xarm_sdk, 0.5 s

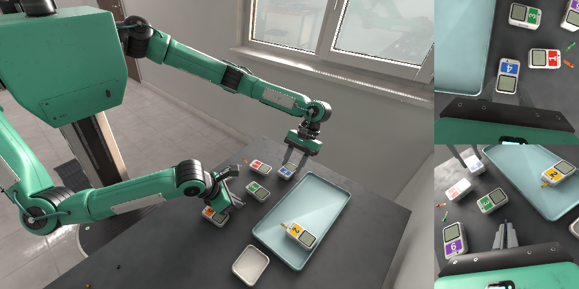R 639 189 19, 28 57 -77, 89 -45 -1, 5. L 673 442 22, -1 -41 -91, -100 2 0, 44. Camera 902 -141 589, -57 53 -63, 70 72 -2
right.set_servo_cartesian([639.4, 188.7, 19.4, -179.4, -39.7, 63.0])
right.set_gripper_position(40)
left.set_servo_cartesian([673.1, 442.4, 21.7, 179.9, -24.2, -91.1])
left.set_gripper_position(339)

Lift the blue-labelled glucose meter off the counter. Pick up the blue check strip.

right.set_servo_cartesian([657.3, 157.5, 89.4, -187.5, -37.9, 83.1])
right.set_gripper_position(1)
left.set_servo_cartesian([664.9, 387.4, 85.5, 186.1, -18.6, -87.4])
left.set_gripper_position(233)
